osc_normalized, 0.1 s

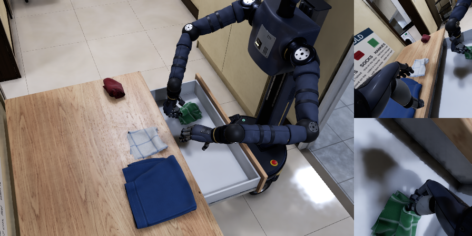R 513 -56 670, -58 0 -82, 82 0 -58, 0, tips 14 38 125, 20 52 126, 3 52 126, -12 47 121, -27 49 109. L 614 318 933, 17 -20 -97, -62 74 -26, 80, tips 15 1 124, 21 -94 125, 4 -94 126, -12 -95 121, -27 -94 107. Base. Camera 1085 1075 2046, -30 -60 -74, -92 38 6

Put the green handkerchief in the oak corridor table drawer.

[0.003, 0.003, 0.011, 0.000, 0.000, 0.000, 1.00, -0.002, -0.022, 0.016, 0.001, 0.015, 0.013, -0.003, 0.014, 0.006, 0.000, 0.013, 0.006, -0.007, 0.006, 0.000, 0.000, 0.000, 0.000, 0.000, 0.000, 0.000, -0.66, 0.000, 0.000, 0.000, 0.000, 0.000, 0.000, 0.000, 0.000, 0.000, 0.000, 0.000, 0.000, 0.000, 0.000, 0.000, 0.000, 0.000, 0.000]
